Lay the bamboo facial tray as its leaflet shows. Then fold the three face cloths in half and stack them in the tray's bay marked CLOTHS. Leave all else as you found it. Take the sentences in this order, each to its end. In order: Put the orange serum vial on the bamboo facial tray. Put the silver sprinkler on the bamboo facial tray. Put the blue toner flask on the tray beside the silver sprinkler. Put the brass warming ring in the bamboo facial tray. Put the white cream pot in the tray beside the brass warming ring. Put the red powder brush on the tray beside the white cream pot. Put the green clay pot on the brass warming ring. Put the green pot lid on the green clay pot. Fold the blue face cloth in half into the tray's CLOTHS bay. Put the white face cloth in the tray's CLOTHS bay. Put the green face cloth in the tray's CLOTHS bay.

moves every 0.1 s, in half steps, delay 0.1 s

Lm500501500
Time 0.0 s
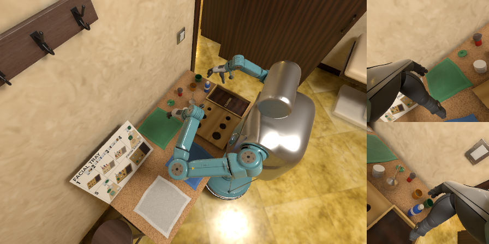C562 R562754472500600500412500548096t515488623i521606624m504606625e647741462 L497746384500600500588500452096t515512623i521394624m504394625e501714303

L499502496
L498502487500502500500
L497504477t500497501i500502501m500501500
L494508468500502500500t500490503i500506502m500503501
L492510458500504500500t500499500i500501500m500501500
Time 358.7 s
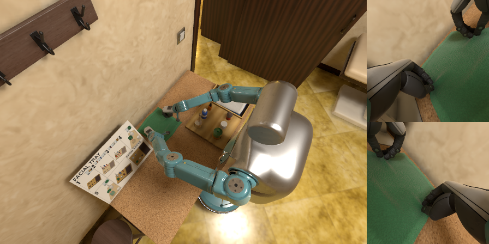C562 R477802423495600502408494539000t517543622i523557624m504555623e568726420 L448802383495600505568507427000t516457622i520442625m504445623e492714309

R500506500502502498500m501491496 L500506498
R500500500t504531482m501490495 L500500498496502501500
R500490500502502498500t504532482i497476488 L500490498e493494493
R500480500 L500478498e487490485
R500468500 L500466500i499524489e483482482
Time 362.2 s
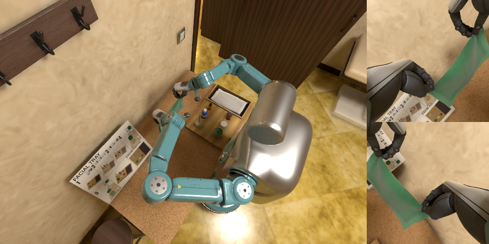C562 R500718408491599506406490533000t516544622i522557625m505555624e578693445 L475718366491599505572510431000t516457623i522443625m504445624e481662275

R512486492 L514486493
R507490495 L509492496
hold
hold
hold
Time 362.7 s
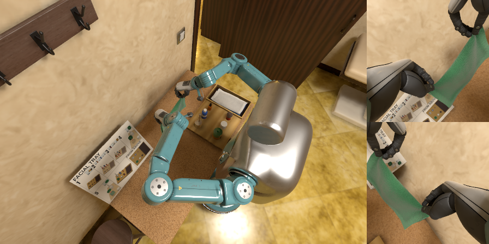C562 R502715407492600506406491533000t516544622i522557625m505555624e578692445 L477716365491599505573510432000t516457623i522443625m504445624e481661274

hold
hold
hold
hold
hold
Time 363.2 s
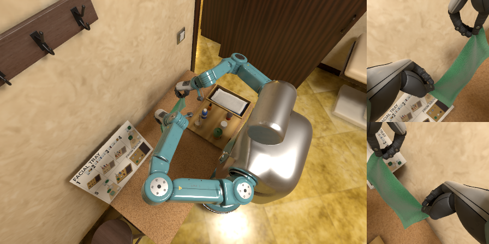C562 R502716407492600506406491533000t516544622i522557625m505555624e578692445 L477716365491599505573510432000t516457623i522443625m504445624e481661274

hold
hold
hold
B498496500
B496490500
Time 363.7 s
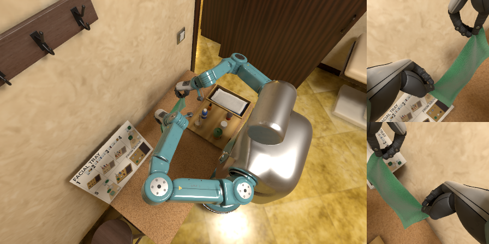C562 R502716407492600506406491533000t516544622i522557625m505555624e579692446 L477716365491599505573510432000t516457623i522443625m504445624e482661275

R504500501500500502500 B493483501
B490477501
B487470501
B484464501
B482459501
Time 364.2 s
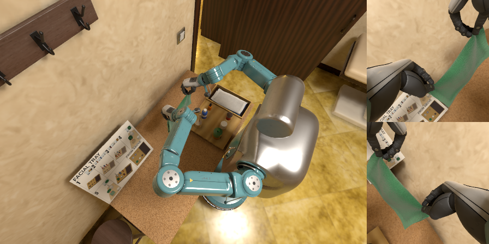C562 R514716415492599506406490532000t516544622i522557625m505555624e591692455 L490716374491599505573510432000t516457623i522443625m504445624e495661283

B480454501
B478449502
B476445502
B475442502
B474440502
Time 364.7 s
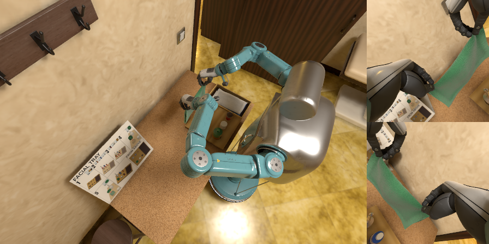C562 R539716433491599506406490532000t516544622i522557625m505555624e616692473 L515716391491599505573510433000t516457623i522443625m504445624e520661301

B473438502
B472436502
B472435502
B472436502
B473437502
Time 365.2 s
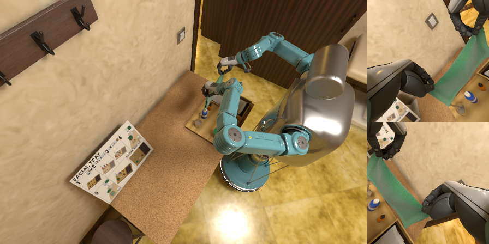C562 R570716456491599505405490531000t516544622i522557625m505555624e646692496 L546716414491599505574510433000t516457623i522443625m504445624e552661323

B474439502
B475441502
B476444502
B477448501
B479453501
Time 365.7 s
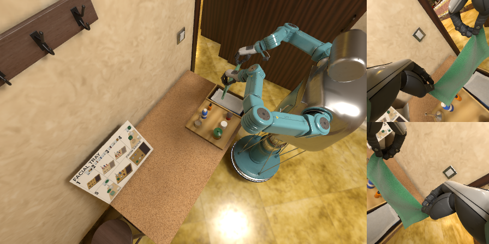C562 R595716474491599505405490530000t516544622i522557625m505555624e668692513 L572716432491599505574510434000t516457623i522443625m504445624e575661340

B481458501
B484463502
R498500500 B487468501
B489474501
B492481501
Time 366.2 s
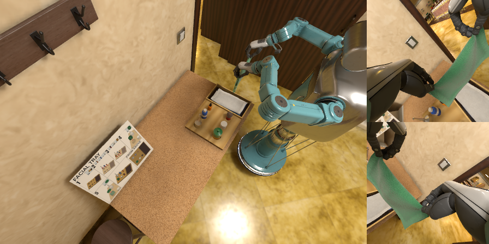C562 R614716489491599505405490530000t516544622i522557625m505555624e690692530 L591716446491599505575510434000t516457623i522443625m504445624e598661356

B495488500
hold
B500497505
B503491514
B506483526
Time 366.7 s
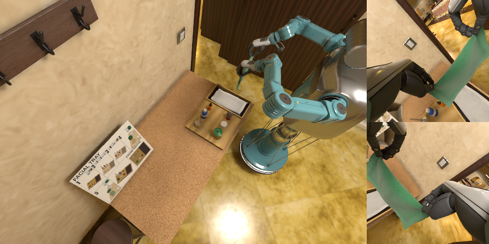C562 R615715489491599505405490528000t516544622i522557625m505555624e690692533 L593716447491599505576510436000t516457623i522443625m504445624e602661357

B508475537
Ri498475488 B510468547
B513462556
B515458563
Rm500490495 Lm501511495 B517454569
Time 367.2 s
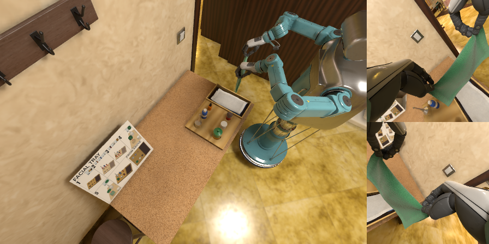C562 R606715489490599504401490512000t516544622i521557625m505555624e676692543 L591716444490599503585510449000t516457623i522443625m504445624e612661356

B518452573
B519451575
Rm500490495 B519451576
Ri499474487 B519451574
B518453571
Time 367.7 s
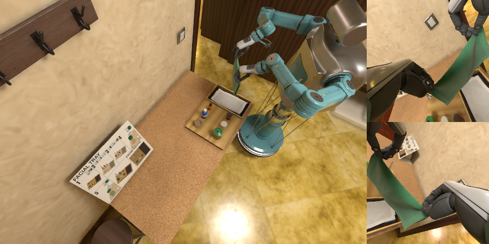C562 R590716485490599501402490484000t516544622i521557625m504554624e642692555 L588716437490599500596510475000t515457623i522444625m504445624e633661359

B516457566
B514461560
B512466552
B510472542
B507479532
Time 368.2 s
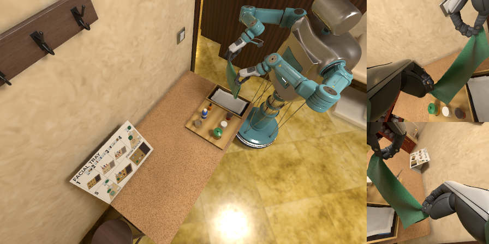C562 R577716478490599498409490460000t516545622i520557625m504554623e607692558 L588716431490599498599510500000t515457623i522444625m504445624e652661367

B504487521
Rt504531482 B502494509
hold
hold
hold
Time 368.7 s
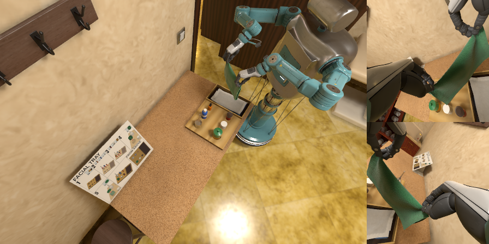C562 R576716476490599498410490457000t516545622i520557625m504554623e602692558 L588716429490599497599510503000t515457623i522444625m504445624e655661368

hold
hold
hold
hold
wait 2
R498504498500496500500 L502504498500496500500
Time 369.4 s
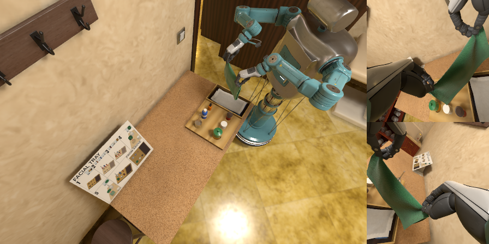C562 R576716476490599498410490457000t516545622i520557625m504554623e602692558 L588716429490599497599510503000t515457623i522444625m504445624e655661369

R496508497500492500500 L506508499500492500500
R496512497500490500500 L510512500500490500500
R495516495498488500500 L515516499500488502500
R494522491500484500500 L517520497500486502500
R492524488500482502500 L521524498500484500500
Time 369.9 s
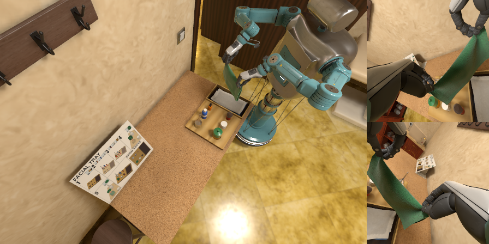C562 R574719475490599497415490448000t516545622i520558625m504554623e603695560 L591719429489599496599511513000t515457623i522444625m504445624e654662369

R490528488500480502500 L523528499500480500500
R491532486498478500500 L526532501500476500500
R491534484498476500500 L526534501500476500500
R490536482500476502500 L526534501498476500500
R490536480500476502500 L524536501498476500500e477508522
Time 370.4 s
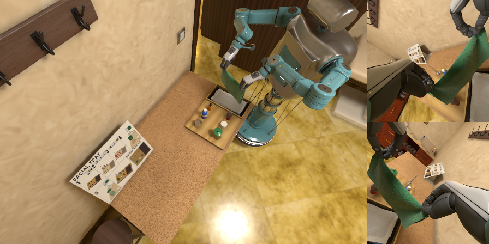C562 R572727471490599494427489433000t517545622i520558625m504554623e604698561 L597727429490599494594511531000t515457623i522444625m504445624e650665371

R490538478498476500500 L524538503500476500500
R488542477498476500500 L522542501500474502500
R487546475500476502500 L518548500498476502500
R486550471500476502500 L516550499498476500500
R486550471498476502500 L515550499500476500500
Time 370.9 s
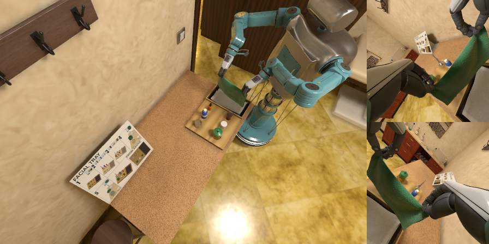C562 R568740464491599492445488417000t517545622i520558626m504553623e605705557 L603740429491599491584512554000t515457623i522444625m503445624e642672379

R487546473498478500500 L512546500500478500500
R491540476500480502500e499508477 L510542500500482500500e483526523
R492534480500484502500t503531482e498504481 L508536500498484500500
R493528482498488500500 L508528500498486502500
R497522487498490500500 L506520501500490502500
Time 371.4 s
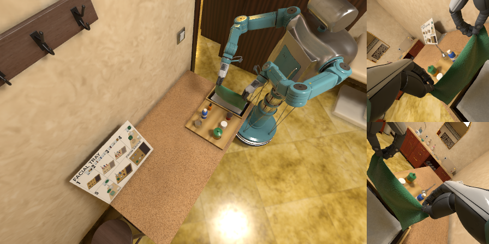C562 R566749458492599489459487410000t517545622i520558626m504553623e604707553 L606749429492599489574513566000t515457623i522444625m503445624e639678383

R498514491500492502500 L502514500500494500500
R499506496 L502508500
hold
hold
hold
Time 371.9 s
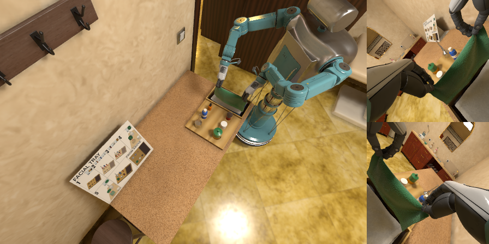C562 R566752456492599489464487408000t517546622i520558626m504553623e604709550 L606752429493599489571513569000t515457623i522444625m503445624e638681385

hold
hold
hold
hold
Lt506466481
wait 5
R498504500498500500500 L500502500
R496506499 L498506502498500502500
R496508499498502498500 L498510502
